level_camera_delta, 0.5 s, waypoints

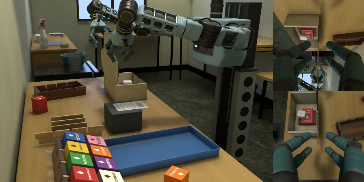R -183 209 1471, 19 81 -55, -95 0 -32, 29, tips 19 -23 131, 19 23 131, -19 23 131, -19 -23 131. L -71 209 1139, -19 81 56, -95 0 -32, 30, tips 19 23 131, 19 -23 131, -19 -22 131, -19 23 131. Base. Camera 1234, 0 30 95, 100 -1 0

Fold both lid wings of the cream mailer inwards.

R510540472499500499481t500510500i500490500m500490500r500510500 L491540527500501500479t500490500i500512500m500512500r500490500 B500500500
